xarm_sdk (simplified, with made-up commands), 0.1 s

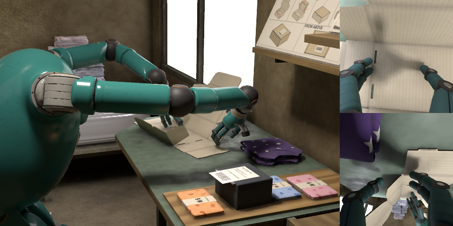R 676 -89 36, -1 59 -81, -98 -17 -11, 55, tips 0 -37 146, 12 36 147, -12 36 147. L 566 136 21, 37 10 -92, 18 -98 -4, 104, tips 0 61 145, 12 -59 147, -12 -60 147. Base. Camera -74 -1456 571, 35 90 -27, 93 -36 0
right.set_servo_cartesian([675.9, -88.8, 35.5, -172.5, 35.4, -76.0])
right.set_gripper_position(373)
right.move_thumb(0.0, -36.8, 145.8)
right.move_index(11.5, 35.7, 146.8)
right.move_middle(-11.5, 35.6, 146.8)
left.set_servo_cartesian([566.2, 136.2, 21.3, -177.6, -22.3, 9.5])
left.set_gripper_position(699)
left.move_thumb(0.0, 61.3, 145.5)
left.move_index(11.5, -59.3, 147.2)
left.move_middle(-11.5, -59.8, 146.7)
base.move(0.0, 0.0, 0.0)

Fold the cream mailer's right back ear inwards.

right.set_servo_cartesian([669.3, -67.6, 29.9, -176.4, 35.3, -78.2])
right.set_gripper_position(376)
right.move_thumb(0.0, -37.1, 145.8)
right.move_index(11.5, 35.6, 146.8)
right.move_middle(-11.5, 35.8, 146.8)
left.set_servo_cartesian([562.6, 139.7, 8.4, -176.1, -21.3, 8.4])
left.set_gripper_position(673)
left.move_thumb(0.0, 57.3, 146.5)
left.move_index(11.5, -58.9, 147.1)
left.move_middle(-11.5, -59.8, 147.2)
base.move(-0.1, 0.0, 0.0)
